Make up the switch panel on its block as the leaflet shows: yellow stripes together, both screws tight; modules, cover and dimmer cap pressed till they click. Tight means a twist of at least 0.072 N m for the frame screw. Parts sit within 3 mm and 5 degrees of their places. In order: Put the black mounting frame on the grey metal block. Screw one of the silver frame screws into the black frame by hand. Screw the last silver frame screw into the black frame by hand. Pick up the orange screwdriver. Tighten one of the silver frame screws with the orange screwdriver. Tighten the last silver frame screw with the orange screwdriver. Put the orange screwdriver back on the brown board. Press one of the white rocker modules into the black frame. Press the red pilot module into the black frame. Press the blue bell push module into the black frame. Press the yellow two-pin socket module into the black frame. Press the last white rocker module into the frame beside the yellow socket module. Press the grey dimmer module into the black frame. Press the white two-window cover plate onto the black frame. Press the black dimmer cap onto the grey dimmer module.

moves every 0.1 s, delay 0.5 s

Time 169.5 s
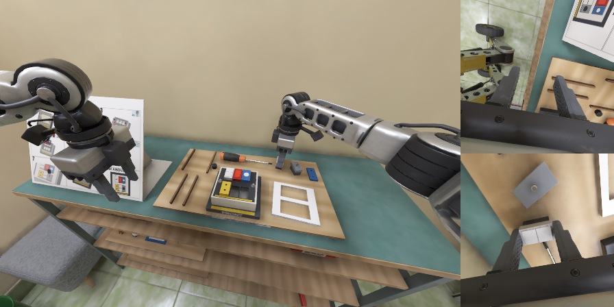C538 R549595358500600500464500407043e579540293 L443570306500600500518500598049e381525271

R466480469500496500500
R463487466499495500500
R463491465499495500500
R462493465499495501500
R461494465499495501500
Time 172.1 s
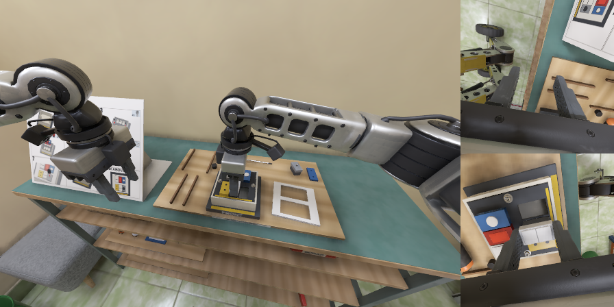C538 R506583319499600500482500402043e573536294 L443570306500600500518500598049e381525271

R500511500
R500511500
R500512500
R500513500
hold
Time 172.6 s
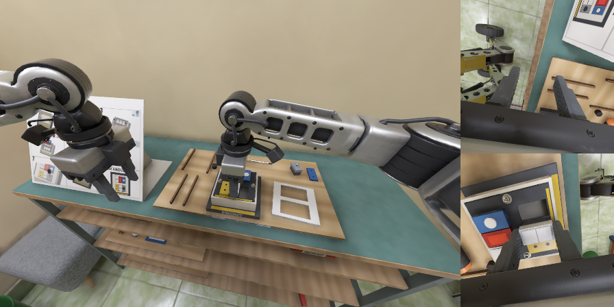C538 R506585319499600500482500402043e574537294 L443570306500600500518500598049e381525271

R500511500
hold
hold
R500506500
R500501500500500500515
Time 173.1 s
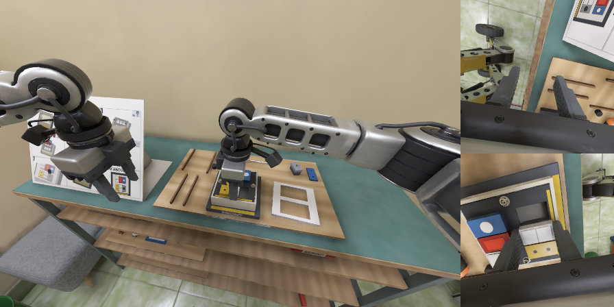C538 R505587319499600500482500402043e573538295 L443570307500600500518500598049e381525271

R500500500500500500506
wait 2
R500498500
R500490500
R503482502500499500500
R516481510500498500500
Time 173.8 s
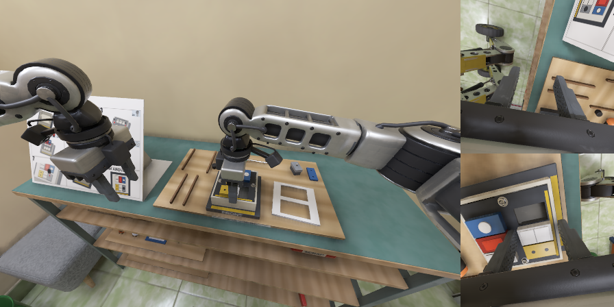C538 R506587319500600500482500402049e573538294 L443570306500600500518500598049e381525271

R531484518500497500507
R541491523500495500500
R545496525500494500500
R546499526500494500500
R546501526500493500500
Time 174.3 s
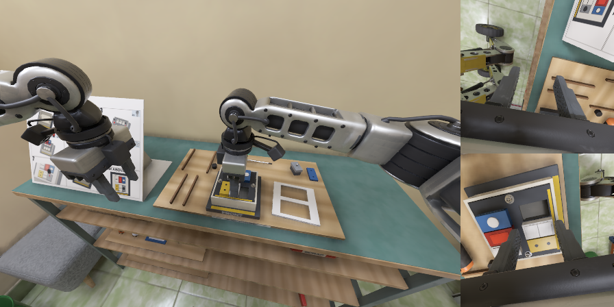C538 R508581320500600500484500401049e575535294 L443570306500600500518500598049e381525271

R546502526500493500500
R546502526500493499500
R545503526500493499500
R544505525501494499500
R539509522501495500500
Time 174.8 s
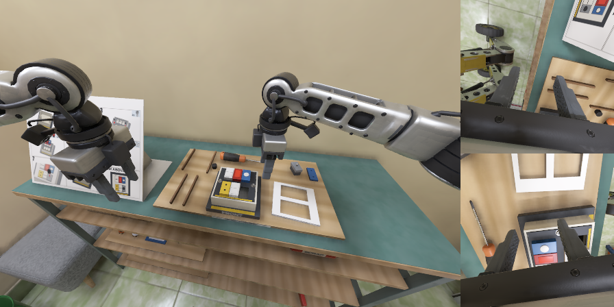C538 R532579334499600500494500400056e589534289 L443570306500600500518500598049e381525271

R531512517500496500500
R519514511
R508514505
R502509501
hold
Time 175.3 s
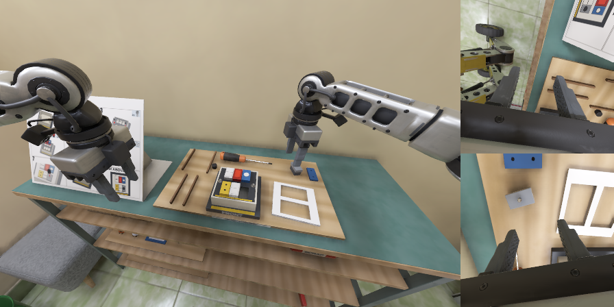C538 R556581347499600500506500400056e594534286 L443570306500600500518500598049e381525271

hold
R499507501500499500500
R498514502
R499518501
R500516500501500499500
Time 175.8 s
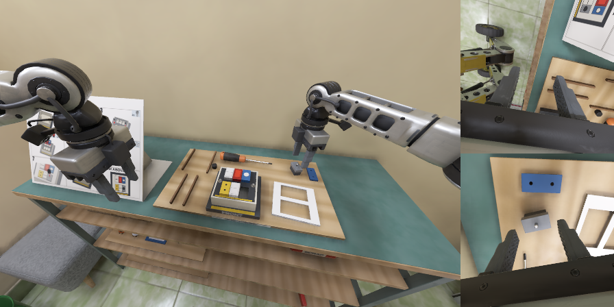C538 R561587350500600500508500400056e594536286 L443570306500600500518500598049e381525271

R500511500
R500505500500500500500
R500502500
hold
R499501500500500500460
